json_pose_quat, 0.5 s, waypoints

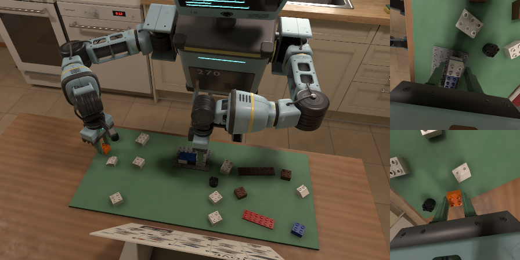R 472 -380 47, 0 0 -100, 96 -27 0, 31. L 455 -24 63, 0 0 -100, 100 1 0, 47. Base. Camera 1080 52 843, -68 -11 -72, -17 99 1
{"right": {"position": [0.472, -0.380, 0.047], "rotation": [0.001, -0.796, -0.605, 0.001], "gripper": 0.031}, "left": {"position": [0.455, -0.024, 0.063], "rotation": [0.000, 0.704, 0.710, 0.001], "gripper": 0.047}, "base": [0.000, 0.000, 0.000]}

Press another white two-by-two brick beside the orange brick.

{"right": {"position": [0.466, -0.264, 0.081], "rotation": [-0.001, -0.764, -0.645, 0.000], "gripper": 0.016}, "left": {"position": [0.508, -0.004, 0.084], "rotation": [0.001, 0.775, 0.632, 0.001]}}
